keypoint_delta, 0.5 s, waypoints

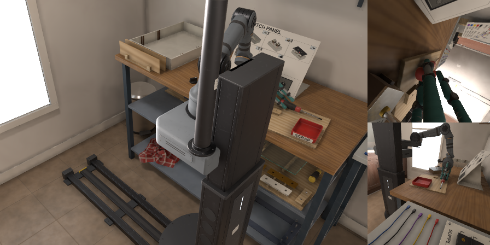R 534 847 1315, 72 49 -49, 69 -43 58, 39. Base. Camera 1745, 3 60 80, 100 -5 0

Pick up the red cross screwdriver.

R499475501503503508491511495 B500500500
